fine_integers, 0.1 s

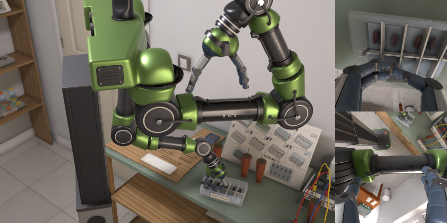R 244 -237 1645, 0 0 -100, 100 0 0, 126, tips 0 -75 146, 12 74 147, -12 74 147. L 406 142 882, 0 0 -100, 82 -57 0, 2, tips 0 10 129, 12 -8 131, -12 -9 131. Base. Camera -67 -1083 2128, 17 83 -54, 98 -21 0
24445,-23696,164466,-22204,-22205,18,12610,0,-7486,14559,1151,7364,14674,-1152,7364,14674,40634,14220,88203,27842,14527,-70,154,0,986,12890,1151,-841,13088,-1152,-914,13078,0,0,0

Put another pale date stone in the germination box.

24435,-23688,164468,-22204,-22204,24,12610,0,-7483,14560,1151,7361,14675,-1151,7361,14675,40636,14225,88200,27843,14528,-74,751,0,1338,12887,1152,-1249,13086,-1151,-1322,13076,0,20,3
